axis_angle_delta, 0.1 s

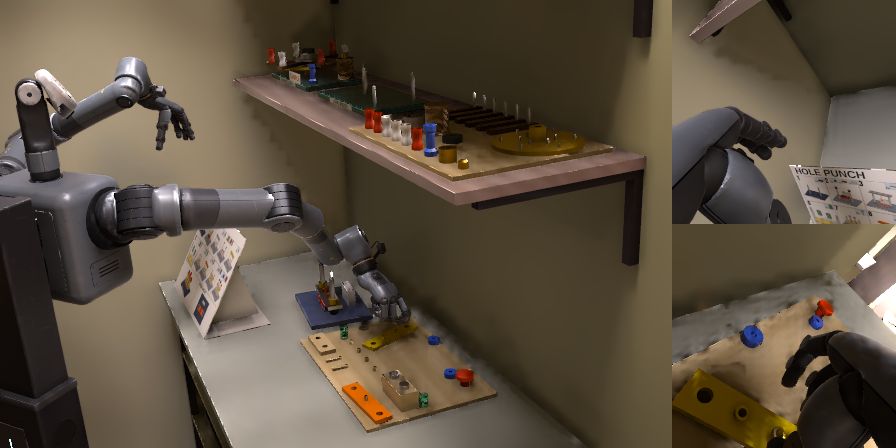R 569 -522 875, 0 0 -100, -40 -92 0, 29, tips 17 16 108, 27 78 109, 6 44 75, -13 40 67. L 555 88 1315, 0 0 -100, -100 0 0, 96, tips 17 13 122, 29 -106 123, 6 -107 125, -18 -107 121. Base. Camera -1045 -1360 1779, 81 49 -33, 49 -87 -7

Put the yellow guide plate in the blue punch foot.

right position: 0.0 0.0 -0.7; rotation: -0.11 0.39 0.91 0.1; gripper: 2.9; thumb: 0.0 0.0 0.0; index: 0.0 0.0 0.0; middle: 0.0 -0.1 0.0; ring: 0.0 0.0 0.0
left position: 0.0 0.0 0.0
base: 0.0 0.0 0.0
